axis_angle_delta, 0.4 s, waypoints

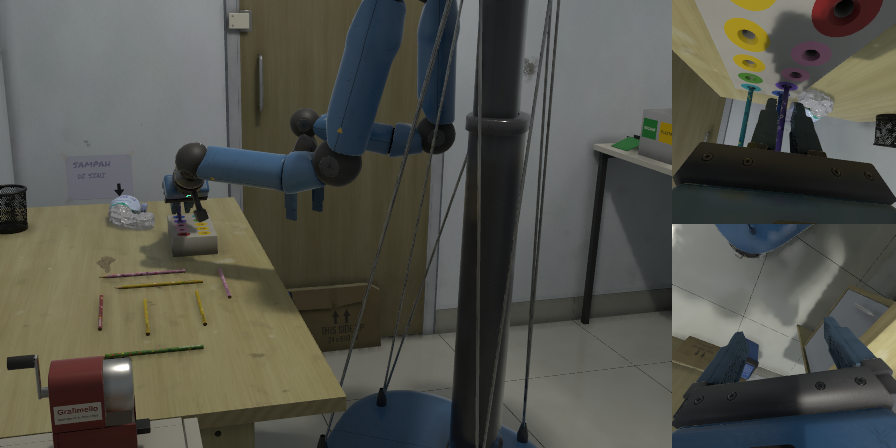R 363 -139 41, 0 0 -100, 32 95 0, 94. L 591 83 86, 49 -59 -64, 77 64 0, 20. Base. Camera -309 1665 576, 30 -91 -28, -95 -31 1

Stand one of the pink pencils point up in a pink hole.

left position: -0.3 0.3 0.2; gripper: 2.2
base: 0.0 0.0 0.0
